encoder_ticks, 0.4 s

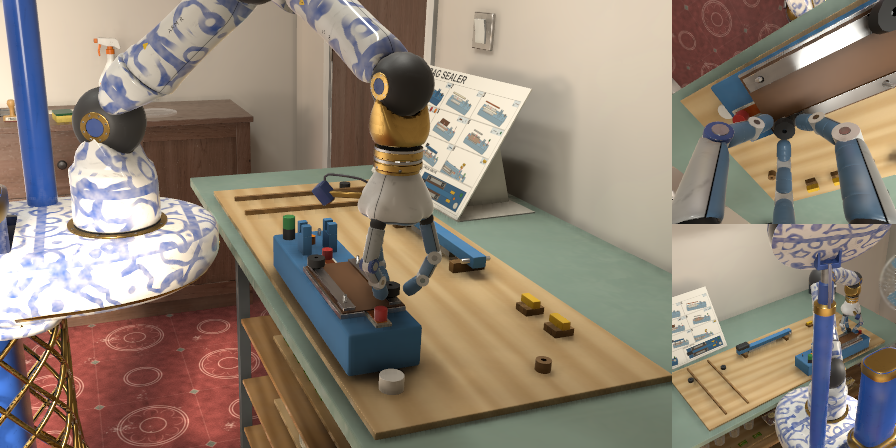R joints 28 42 -38 87 28 62 -107, 370 -415 102, -1 0 -100, 83 56 0, 30, tips 0 -23 146, 20 12 146, -20 11 146. Torso joints 527. Base. Camera 12 -1195 470, 32 89 -32, 94 -33 2
2365,2523,1611,3033,2364,2751,836,30,0,-23,146,20,12,146,-20,11,146,527,0,0,2048

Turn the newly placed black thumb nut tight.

2443,2489,1738,3033,2266,2727,294,22,0,-19,146,16,9,146,-17,10,146,525,0,0,2048
